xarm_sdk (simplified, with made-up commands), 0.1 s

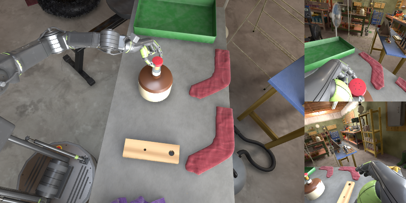R 424 -24 397, -2 79 -62, 98 12 13, 96, tips 15 -12 123, 21 106 124, 4 106 125, -13 107 122, -28 104 102. L 494 559 237, 65 -16 -74, -24 -97 0, 26, tips 13 -19 124, 16 -74 126, 7 -45 62, -10 -43 56, -22 -42 51. Base. Camera 591 38 935, -8 43 -90, 96 27 4
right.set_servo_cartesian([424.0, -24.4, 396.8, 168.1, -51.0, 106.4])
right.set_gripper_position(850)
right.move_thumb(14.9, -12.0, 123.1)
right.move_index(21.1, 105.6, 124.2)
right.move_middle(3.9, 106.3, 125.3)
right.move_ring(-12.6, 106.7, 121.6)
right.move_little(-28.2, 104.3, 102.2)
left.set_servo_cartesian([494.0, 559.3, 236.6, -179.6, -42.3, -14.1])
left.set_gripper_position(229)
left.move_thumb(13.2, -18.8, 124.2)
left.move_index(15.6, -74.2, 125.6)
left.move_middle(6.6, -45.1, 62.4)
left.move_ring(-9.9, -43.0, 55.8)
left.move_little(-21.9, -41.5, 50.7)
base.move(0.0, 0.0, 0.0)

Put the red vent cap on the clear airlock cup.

right.set_servo_cartesian([423.9, -24.5, 396.8, 168.2, -51.0, 106.3])
left.set_servo_cartesian([494.2, 559.9, 232.0, -179.5, -42.4, -14.1])
left.set_gripper_position(101)
left.move_thumb(14.3, -25.9, 123.3)
left.move_index(15.6, -66.1, 124.6)
left.move_middle(6.6, -45.1, 62.7)
left.move_ring(-10.2, -42.4, 56.0)
left.move_little(-21.8, -42.3, 50.7)
base.move(0.1, 0.0, 0.0)
